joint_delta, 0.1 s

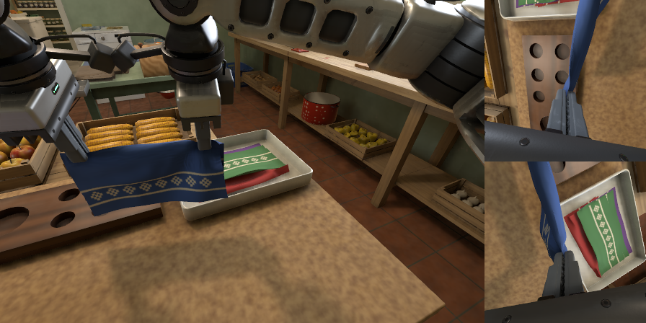R joints 107 18 -83 93 92 -98 -13, 461 -26 976, 27 -1 -96, 96 -3 27, 2. L joints 102 41 -77 104 90 -101 -29, 466 161 976, 27 0 -96, -96 2 -27, 2. Torso joints 274. Base. Head -12 35. Camera 126 -18 1164, 80 -17 -57, -21 -98 0

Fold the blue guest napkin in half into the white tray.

R493544502504481511439501 L501448495466478508530501 B500500500 E501500
